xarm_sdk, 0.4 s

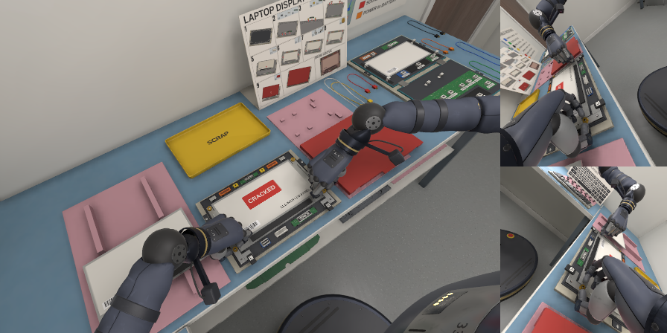R 412 -154 5, 0 5 -100, -1 100 5, 6, tips 18 32 106, 19 62 108, 7 44 68, -10 40 59, -22 40 54. L 423 124 6, 1 -5 -100, -8 100 -5, 5, tips 17 -32 106, 19 -61 109, 6 -43 71, -10 -40 63, -21 -39 57. Base. Camera 216 185 634, 50 -30 -82, -57 -82 -5
right.set_servo_cartesian([412.5, -154.3, 5.1, 176.9, -0.2, -179.5])
right.set_gripper_position(50)
right.move_thumb(17.7, 32.2, 106.2)
right.move_index(18.5, 61.5, 108.2)
right.move_middle(6.7, 44.0, 67.7)
right.move_ring(-10.0, 40.4, 59.5)
right.move_little(-22.1, 40.4, 53.8)
left.set_servo_cartesian([423.3, 124.5, 5.9, -177.0, 0.3, -175.5])
left.set_gripper_position(46)
left.move_thumb(17.5, -32.0, 106.3)
left.move_index(18.7, -61.1, 108.6)
left.move_middle(5.9, -43.3, 71.1)
left.move_ring(-10.0, -40.4, 63.1)
left.move_little(-21.5, -39.4, 57.0)
base.move(0.0, 0.0, 0.0)

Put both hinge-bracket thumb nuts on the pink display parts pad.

right.set_servo_cartesian([412.0, -155.5, 5.1, 176.6, -0.1, -217.7])
right.set_gripper_position(47)
right.move_index(18.5, 61.7, 108.2)
right.move_middle(5.7, 43.6, 73.1)
right.move_ring(-10.0, 40.0, 64.5)
right.move_little(-21.7, 39.9, 57.7)
left.set_servo_cartesian([421.7, 122.0, 6.0, -176.4, 0.2, -214.1])
left.move_index(17.8, -61.5, 107.6)
left.move_middle(5.9, -43.3, 73.6)
left.move_ring(-9.9, -40.4, 65.7)
left.move_little(-21.5, -39.4, 59.5)
